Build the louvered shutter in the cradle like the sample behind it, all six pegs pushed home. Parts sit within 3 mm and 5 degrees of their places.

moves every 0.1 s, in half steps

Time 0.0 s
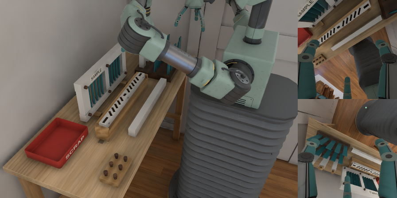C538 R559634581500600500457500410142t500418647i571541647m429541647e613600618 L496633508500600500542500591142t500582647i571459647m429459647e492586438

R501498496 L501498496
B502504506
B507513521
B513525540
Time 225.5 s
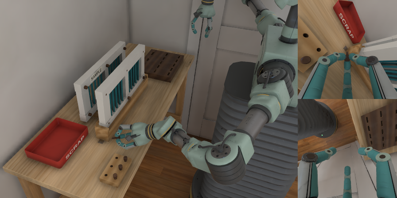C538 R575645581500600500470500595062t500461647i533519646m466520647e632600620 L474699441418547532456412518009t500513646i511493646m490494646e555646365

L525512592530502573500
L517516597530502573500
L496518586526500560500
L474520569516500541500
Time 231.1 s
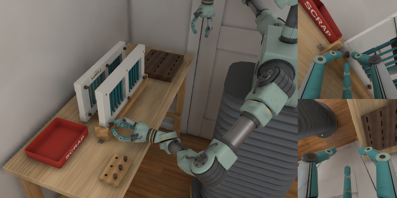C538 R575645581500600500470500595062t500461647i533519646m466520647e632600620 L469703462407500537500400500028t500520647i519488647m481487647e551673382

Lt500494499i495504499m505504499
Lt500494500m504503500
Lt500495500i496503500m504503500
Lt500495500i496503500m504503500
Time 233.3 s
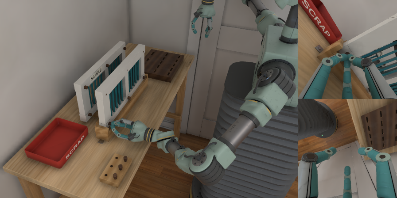C538 R575645581500600500470500595062t500461647i533519646m466520647e632600620 L466703463407500537500400500000t500506647i507496647m494496647e550673384

L504496499
L511496495
L524494489i491506495
L546490476497500493500t500491496i490506494m510507494e513476467
L566484461494500485500
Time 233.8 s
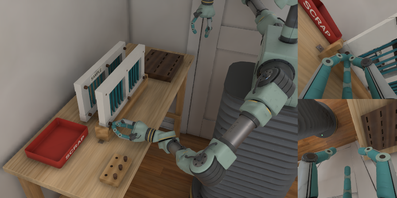C538 R575645581500600500470500595062t500461647i533519646m466520647e632600620 L468702462407501537499400500000t500505647i507496647m494496647e551673382

L560478448487500466500t500494496i493505495m507505495
L545474440479500449500t500500498i498502498m502502498
L525474437474500438500t500506499i503499499m496499499
L515476439471502431500t500502500i501500500m499500500
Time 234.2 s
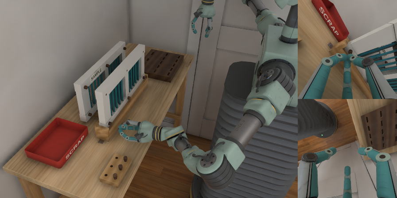C538 R575644581500600500470500595062t500461647i533519646m466520647e632600620 L475700453409523535479403508001t500508647i508496646m493496647e553660372

L510478441474502430500t500506500i504497500m495497500
L508478445474502430500
L508476445473500432500t500506500i505497500m495497500e488410488
L508476447473500432500e482420499
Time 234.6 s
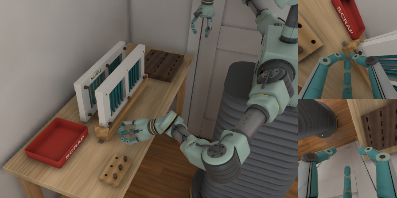C538 R575645581500600500470500595062t500461647i533519646m466520647e632600620 L476698445424557530447418521011t500514647i511493646m488493647e552645367

L508478445474500430500t500504500i504498500m497498500e477430509
L508478445474500428500t500502500
L506478442472500423500t500503500i503498500m497498500
L506476444473502421500
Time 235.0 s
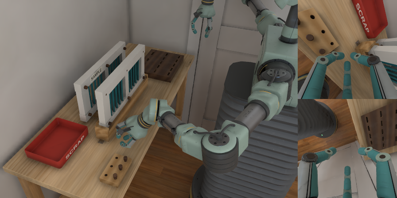C538 R575645581500600500470500595062t500461647i533519646m466520647e632600620 L477696435449584519422445531019t500518647i515491646m485491647e549635368

L506480444471502421500t500503500i503498500m497498500
L508490445473502421500
L507508450474502430500
L507530463481500447500t500501500m499500500
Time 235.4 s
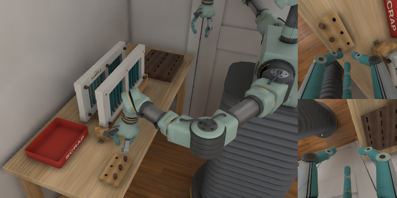C538 R575645581500600500470500595062t500461647i533519646m466520647e632600620 L479696426486599505408485536025t500520647i518489646m482489647e541631377

L505544478488500468500
L506538489494500485500
L505524497
hold
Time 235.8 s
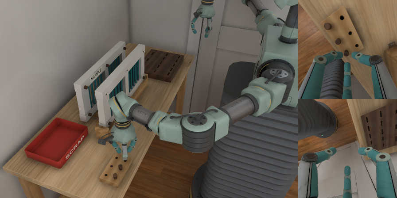C538 R575645581500600500470500595062t500461647i533519646m466520647e632600620 L479701423500600500407500537026t500521647i518489646m482490647e537632382

hold
hold
hold
L504510501
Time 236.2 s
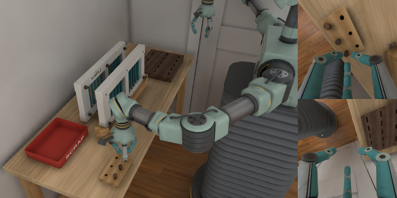C538 R575645581500600500470500595062t500461647i533519646m466520647e632600620 L479702423500600500407500537026t500521647i518489646m482490647e537633382

L504524499
L506534499
L506536499t500496500i497502500m504502500
L506526501t500495500i496503500
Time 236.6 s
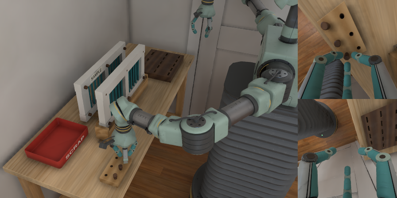C538 R575645581500600500470500595062t500461647i533519646m466520647e632600620 L480706423500600500407500537025t500520647i518490646m482490647e537635382

Lt500495500m505503500
Lt500495500i496503500m505503500
Lt500495500i496502500m505503500
Lt500495500i496502500m505503500
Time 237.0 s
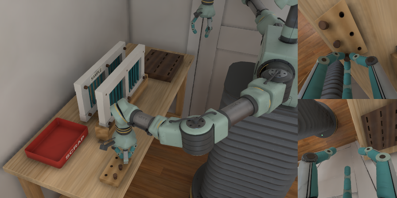C538 R575645581500600500470500595062t500461647i533519646m466520647e632600620 L480708423500600500407500537013t500514647i513492647m488493648e537636382

L502498498t500495497i494503496m507504496
Lt500487492i483510489m517510488
Lt500479487i474515480m526515479
Lt500478486i473516479m527516478
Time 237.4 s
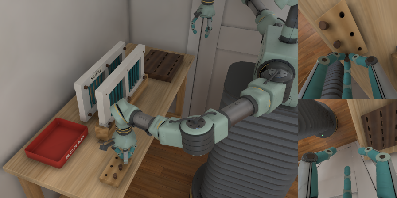C538 R575645581500600500470500595062t500461647i533519646m466520647e632600620 L480709423500600500407500537010t500512646i512493646m490494646e537636382

hold
Lt500479487m526515480
L502492500
L502476500
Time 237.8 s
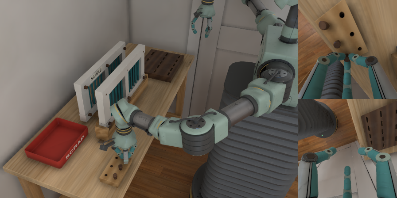C538 R575645581500600500470500595062t500461647i533519646m466520647e632600620 L480708423500600500407500537009t500512646i512493646m490494646e537636382

L502452502
L505426507502500502500
L509408521503500507500
L522410560507500519500e506464487
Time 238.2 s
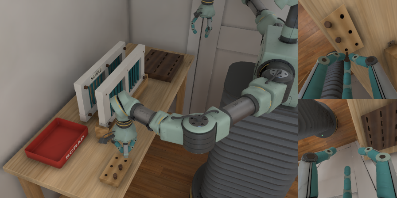C538 R575645581500600500470500595062t500461647i533519646m466520647e632600620 L480700424499600501407499537009t500512646i512493646m490494646e537632381

L535422606513500534500e508472487
L549438642518500547500e505480493
L556446661521500553500
L559452668522500556500
